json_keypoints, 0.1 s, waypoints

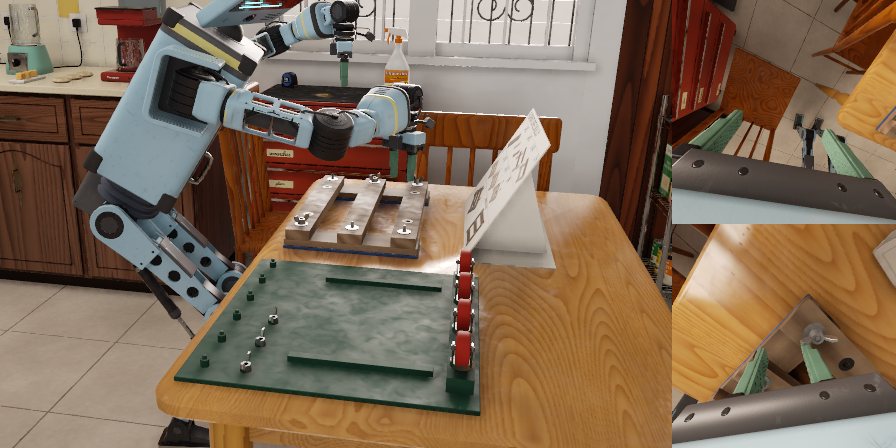R 595 -64 828, 0 0 -100, 70 -71 0, 46. L 448 377 1019, 0 0 -100, 0 -100 0, 110. Base. Camera 368 -1925 1338, 3 94 -33, 100 -2 2
{"right": {"points": [595.2, -63.6, 948.3, 572.1, -40.3, 828.3, 618.4, -87.6, 828.4]}, "left": {"points": [447.8, 376.6, 1139.4, 448.4, 312.0, 1019.2, 448.4, 442.0, 1019.6]}, "base": [0.0, 0.0, 0.000]}

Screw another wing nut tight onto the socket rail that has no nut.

{"right": {"points": [611.7, -49.6, 948.2, 586.5, -29.0, 828.1, 636.9, -71.5, 828.3]}, "left": {"points": [448.6, 376.6, 1139.4, 448.6, 311.5, 1019.4, 448.5, 441.5, 1019.4]}, "base": [0.5, -0.4, 0.000]}
